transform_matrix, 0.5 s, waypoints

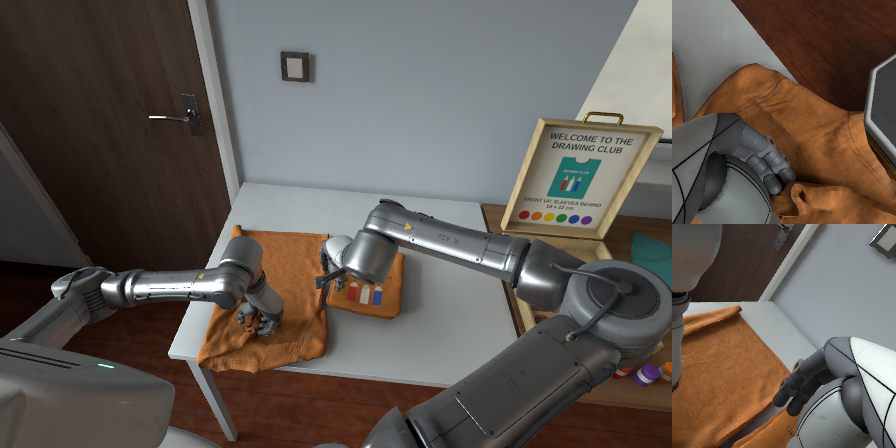R 547 -172 191, 8 4 -100, 89 45 9, 41, tips 14 22 134, 25 79 136, 6 80 135, -11 80 131. L 485 16 35, -2 47 -88, -3 88 47, 38, tips 14 -24 134, 25 -78 135, 6 -77 135, -11 -77 132. Base. Camera 25 -223 863, 71 7 -70, 13 -99 4
right matrix: -0.450 0.890 0.079 0.547 0.893 0.448 0.044 -0.172 0.004 0.090 -0.996 0.191; gripper: 0.041; thumb: 0.014 0.022 0.134; index: 0.025 0.079 0.136; middle: 0.006 0.080 0.135; ring: -0.011 0.080 0.131
left matrix: -0.999 -0.030 -0.019 0.485 -0.035 0.881 0.471 0.016 0.002 0.472 -0.882 0.035; gripper: 0.038; thumb: 0.014 -0.024 0.134; index: 0.025 -0.078 0.135; middle: 0.006 -0.077 0.135; ring: -0.011 -0.077 0.132
base: 0.000 0.000 0.000

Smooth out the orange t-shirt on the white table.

right matrix: -0.450 0.890 0.079 0.547 0.893 0.448 0.043 -0.172 0.003 0.089 -0.996 0.191
left matrix: -0.999 -0.033 -0.013 0.485 -0.035 0.908 0.418 0.002 -0.002 0.419 -0.908 0.038; gripper: 0.043; thumb: 0.014 -0.021 0.134; index: 0.025 -0.080 0.135; middle: 0.006 -0.080 0.135; ring: -0.011 -0.081 0.131
